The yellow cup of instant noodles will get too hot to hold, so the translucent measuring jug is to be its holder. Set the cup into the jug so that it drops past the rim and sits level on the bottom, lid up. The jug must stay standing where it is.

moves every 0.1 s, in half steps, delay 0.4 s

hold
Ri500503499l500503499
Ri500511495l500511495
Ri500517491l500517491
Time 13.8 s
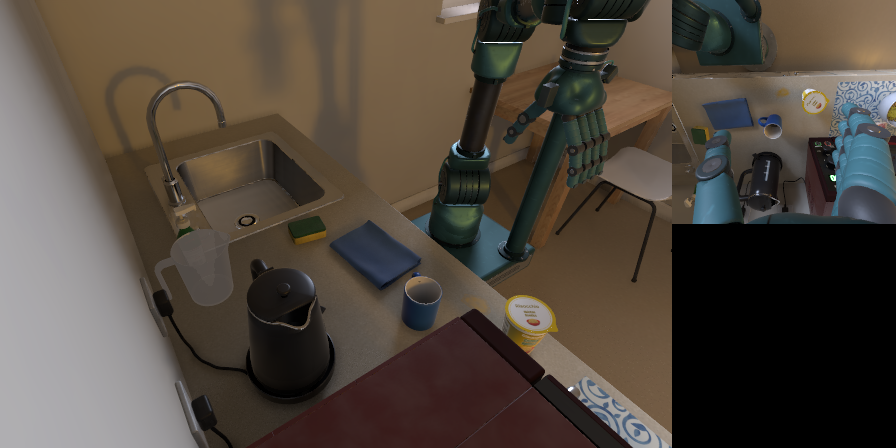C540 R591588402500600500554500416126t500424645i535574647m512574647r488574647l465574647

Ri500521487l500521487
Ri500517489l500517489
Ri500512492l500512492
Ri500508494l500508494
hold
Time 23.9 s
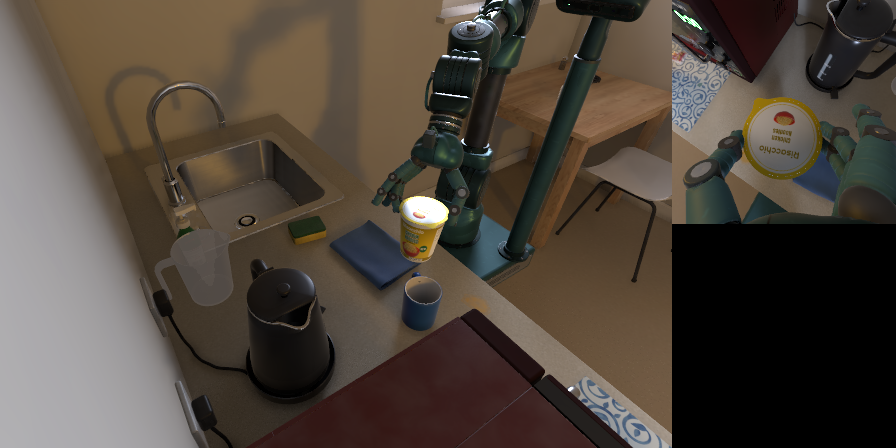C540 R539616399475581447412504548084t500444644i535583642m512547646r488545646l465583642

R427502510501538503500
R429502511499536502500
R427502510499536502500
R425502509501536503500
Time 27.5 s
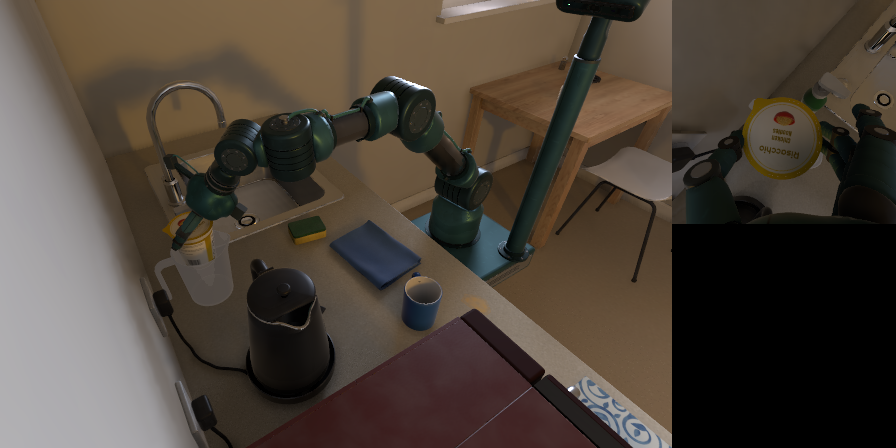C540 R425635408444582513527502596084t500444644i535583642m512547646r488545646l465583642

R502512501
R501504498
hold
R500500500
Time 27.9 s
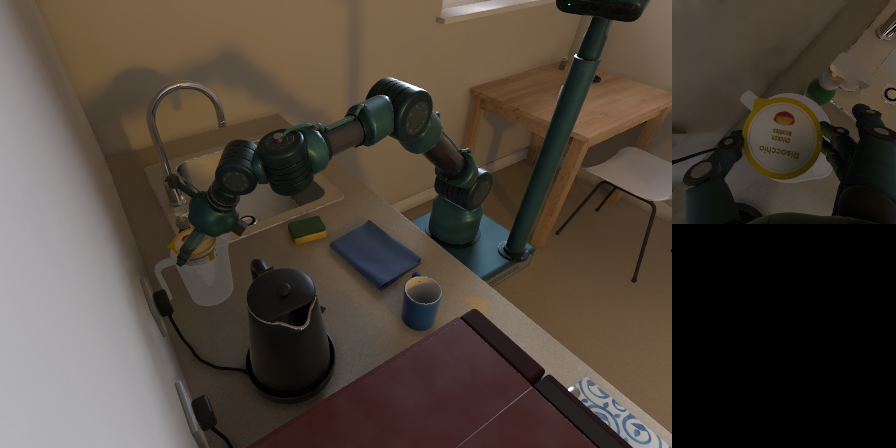C540 R424644408446583513527502596084t500444644i535583642m512547646r488545646l465583642

hold
Rt500504500m500497500r500497500
Rt500499500m500500501r500500501
Rm500501500r500501500
Rt500499500
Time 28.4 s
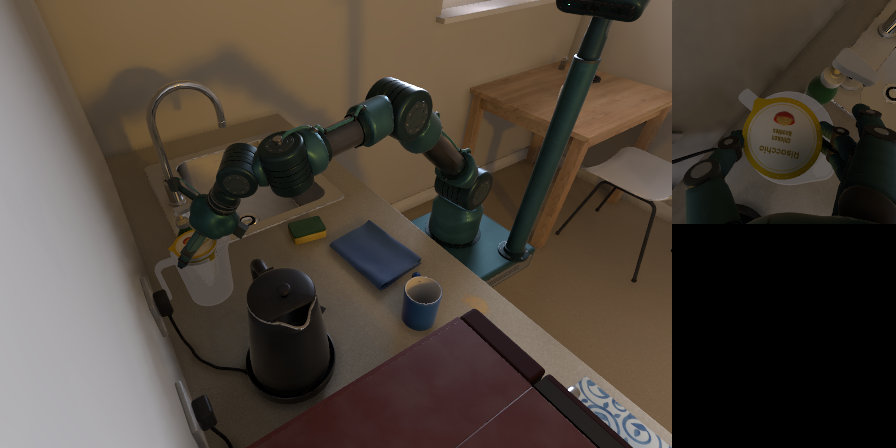C540 R425646408446583513527502596084t500444644i535583642m512547646r488545646l465583642

Rt500499500m500501500r500501500
Rt500499500m500501500r500501500
Rt500496500m500503500r500504500
Rt500499500i500509495m500504500r500505500l500509495
Rt500502500i500512493m500503500l500512493
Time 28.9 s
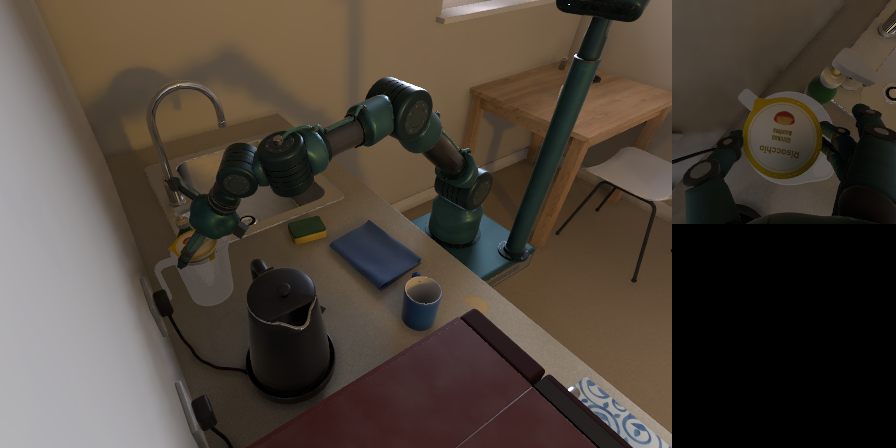C540 R425646408446583513527502596087t500443644i535583642m512549647r488547647l465583642

Rt500504500i500513492l500513492
Ri500511492l500511492
Ri500508493l500508493
Ri500506495l500506495
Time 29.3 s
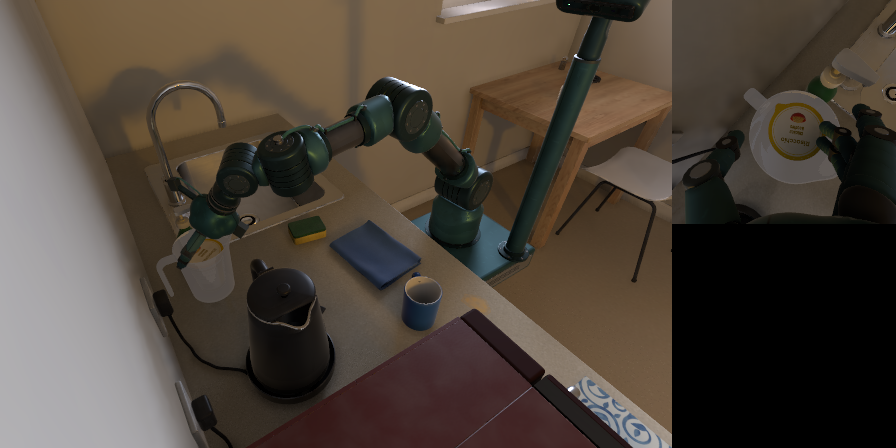C540 R425646408446583513527502596092t500441644i535584642m512551647r488550647l465584642

hold
R500492500
R499478497
R499476494
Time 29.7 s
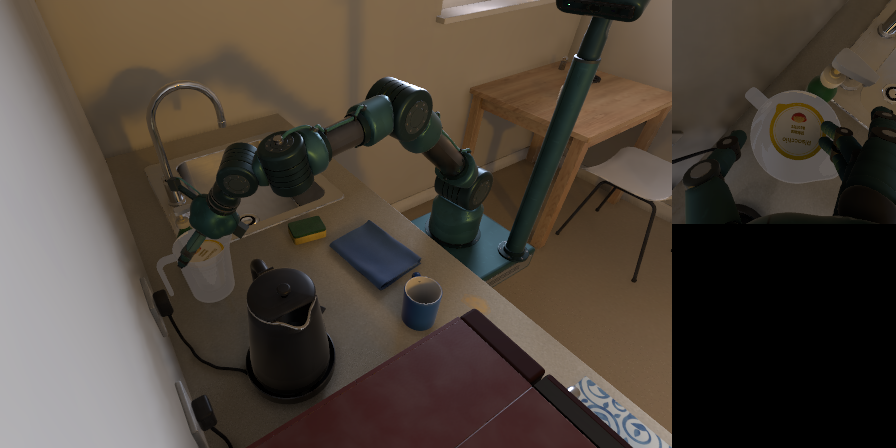C540 R425646408446583513527502596090t500444644i535599632m512552647r488552647l465599632

R499488497
hold
hold
hold
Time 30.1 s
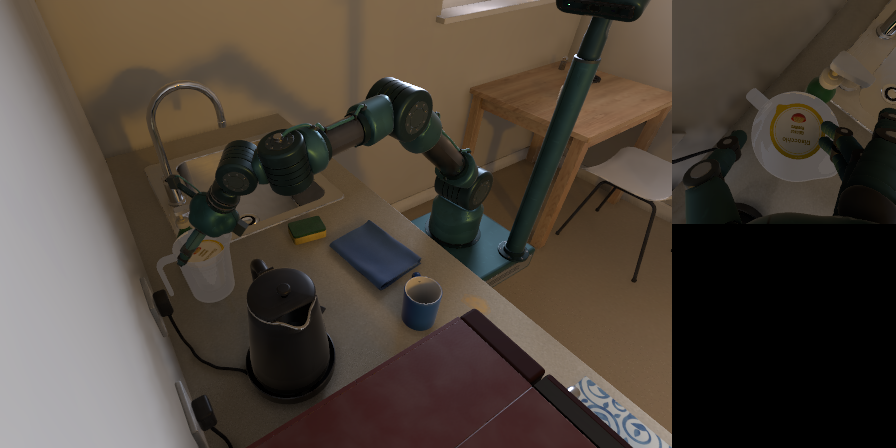C540 R425643408446583513527502596090t500444644i535602629m512553647r488552647l465602629

R505482503t500497500m500504500r500504500
R510460507t500494500m500507500r500508500
R520432510502500501500t500490500m500510500r500510500
R529416514503500502500t500489500m500511500r500511500
R545410522503500502500t500490501m500512500r500511500
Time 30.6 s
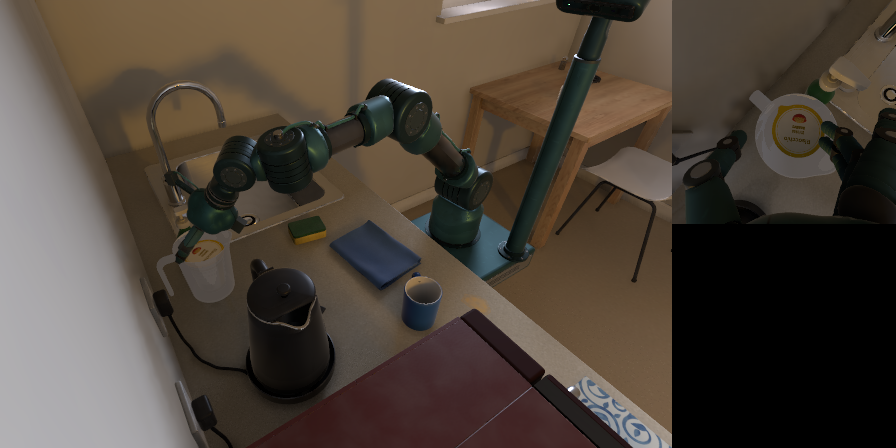C540 R425642407447583513527502596090t500444644i535602629m512553647r488552647l465602629

R558416528t500489501m500511500r500512500
R568426535502500501500t500490500m500508500
R571438537
R560456532503502499500
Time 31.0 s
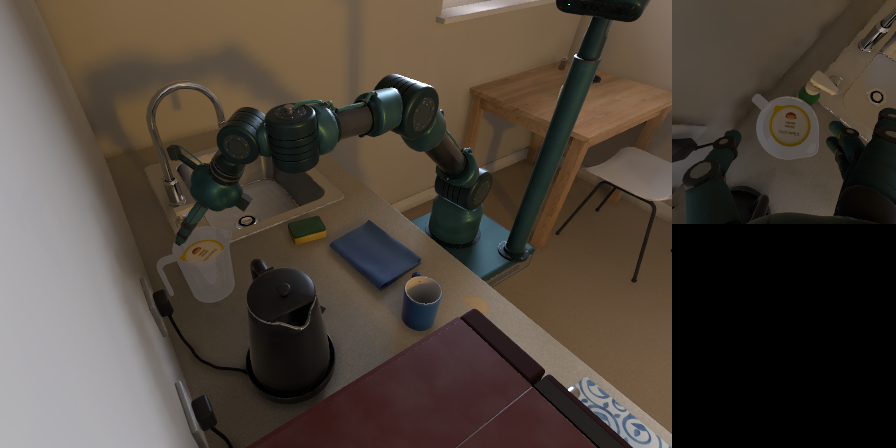C540 R429627410446583514527501596110t500436644i535602629m512564647r488564647l465602629

R542472523503502499500
R521488511
Rt500499500
hold
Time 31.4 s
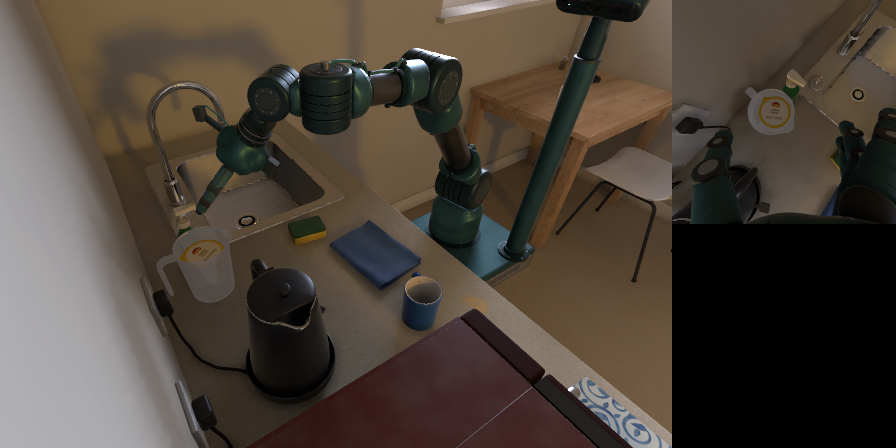C540 R443612417445582515526501596126t500426645i535602629m512574647r488574647l465602629

hold
hold
R500500500
hold
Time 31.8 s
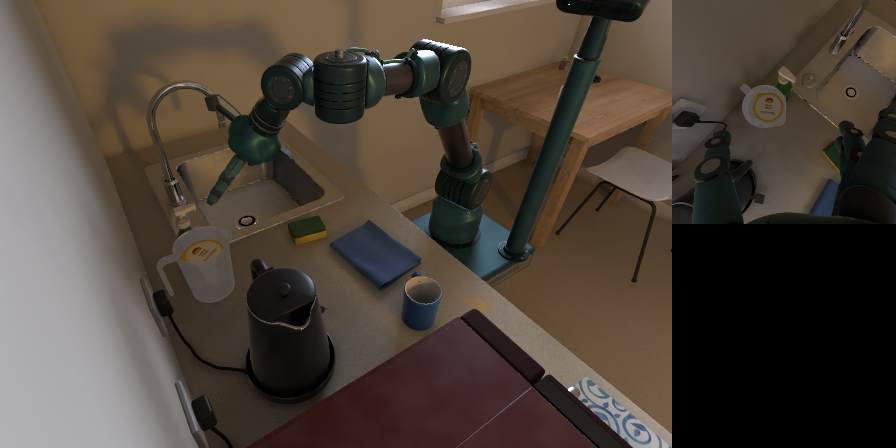C540 R447609419445582516527500596126t500424644i535602629m512574647r488574647l465602629

hold
hold
hold
hold
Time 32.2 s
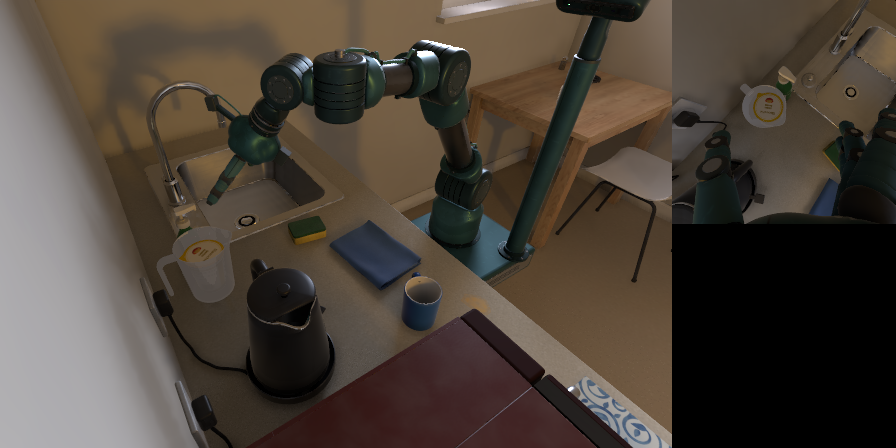C540 R447609419445582516527500596126t500424644i535602629m512574647r488574647l465602629

hold
hold
hold
hold
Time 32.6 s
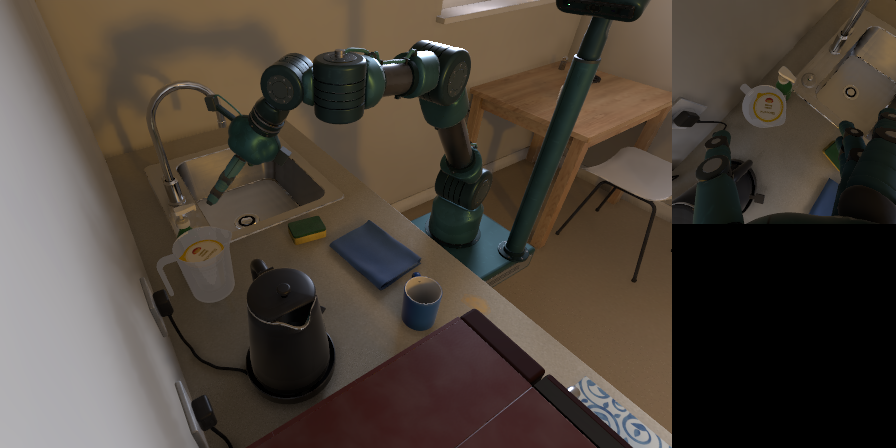C540 R447609419445582516527500596126t500424644i535602629m512574647r488574647l465602629

done
